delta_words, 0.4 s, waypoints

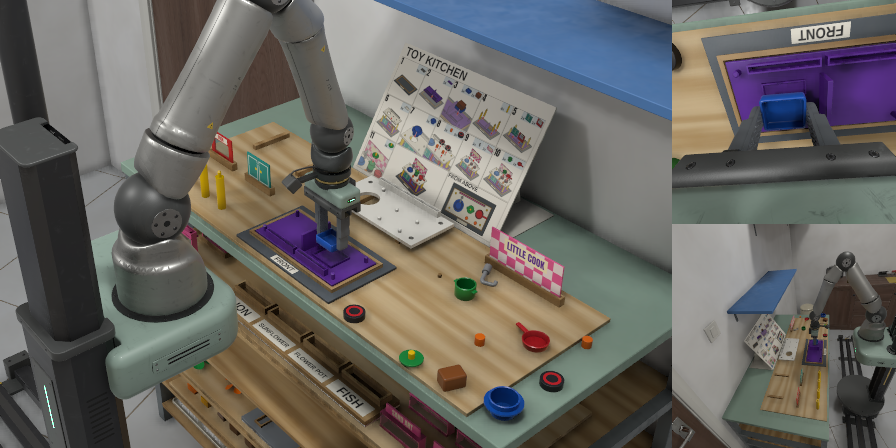R -10 1020 1514, 0 100 0, -63 0 78, 49. Base. Camera 1094, 0 55 84, 100 0 0

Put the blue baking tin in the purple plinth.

R left 2 down 16 away 1 ccw 1 close 10 B500500500
